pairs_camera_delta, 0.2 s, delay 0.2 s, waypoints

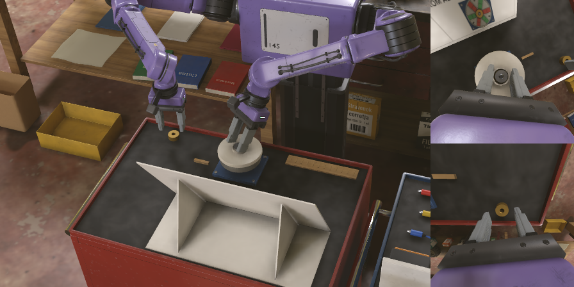R -124 -53 2045, 8 72 68, -98 -7 19, 51. L 59 -2 1900, -33 84 43, -55 -54 63, 37. Base. Camera 1403, -8 -72 -69

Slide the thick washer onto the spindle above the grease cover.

R: position x=+3 y=+16 z=+15 rotation rx=-0.4 ry=-0.3 rz=+0.2 | L: position x=+7 y=-19 z=-19 rotation rx=+0.0 ry=+0.0 rz=+0.0 grip=+1 | base forward=+0 left=+0 turn_left=+0.0
